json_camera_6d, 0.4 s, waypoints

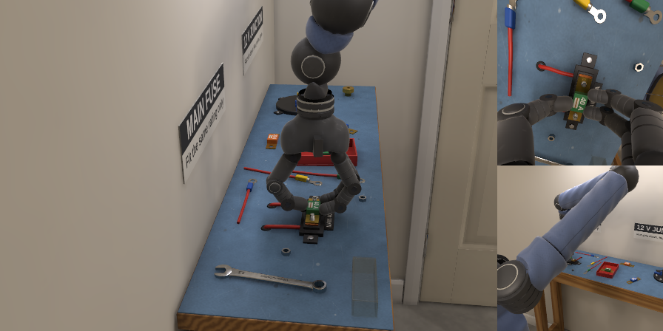R 113 75 1040, 4 90 43, 100 -4 0, 18, tips 0 -22 157, 15 21 160, -15 16 160. Camera 550, -3 -90 -44
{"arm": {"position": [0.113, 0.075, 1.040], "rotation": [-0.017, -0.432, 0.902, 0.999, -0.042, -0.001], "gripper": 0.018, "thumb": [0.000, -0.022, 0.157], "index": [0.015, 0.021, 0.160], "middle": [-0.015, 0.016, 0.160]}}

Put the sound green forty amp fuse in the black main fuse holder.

{"arm": {"position": [0.113, 0.076, 1.040], "rotation": [-0.017, -0.433, 0.901, 0.999, -0.043, -0.002], "gripper": 0.022, "thumb": [0.000, -0.024, 0.157], "index": [0.015, 0.022, 0.160], "middle": [-0.015, 0.018, 0.160]}}
